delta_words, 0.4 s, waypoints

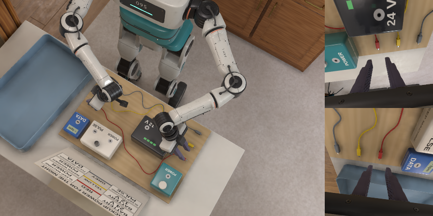R -211 1553 604, -40 88 24, -52 0 -86, 34. L 191 1542 358, 40 89 -24, 52 0 86, 34. Base. Camera 2467, 6 94 34, 100 -6 0

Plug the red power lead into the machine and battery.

R left 1 down 67 near 1 cw 1 L left 2 down 75 away 1 tipnear 4 tipright 7
